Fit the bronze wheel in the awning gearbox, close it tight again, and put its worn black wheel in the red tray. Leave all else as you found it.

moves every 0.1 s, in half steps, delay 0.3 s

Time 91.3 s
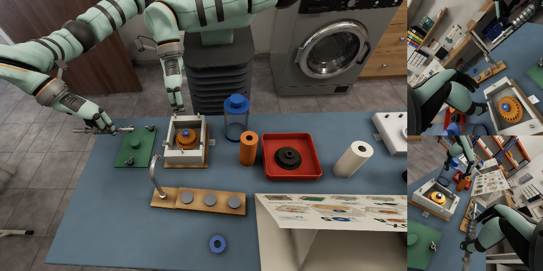C553 R428597330500600500593500463031t513510605i512569605m505538553e398575404 L473596352500600500477500597037t512485605i518436605m503436605e541545392

R596496527 L595488469501470499500
R596496527 L596494468500472500500
R596498527 L595496469500472500500
R594504528 L590498471499472499500
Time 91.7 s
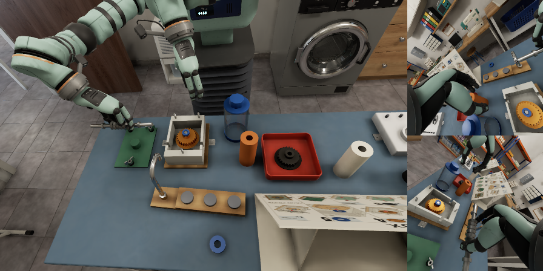C553 R441597333500600500593500463031t513510605i512569605m505538553e398577405 L486587347500600500456500590037t512485605i518436605m503436605e547539392

R579524525 L571498478500480497500
R565546521499502499500 L547496486501486499500
R539570513 L524498494500492500500
R516584506 L508498500
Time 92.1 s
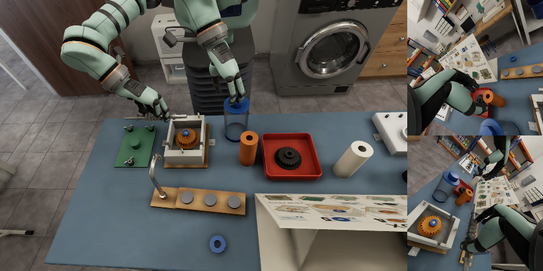C553 R462598339500600500593501463031t513510605i512569605m505538553e402579402 L506587340499600500438500578037t512485605i518436605m503436605e559537392

R504584504e513560512
R500574503500500500500
R502556504 L502496504
R502536504
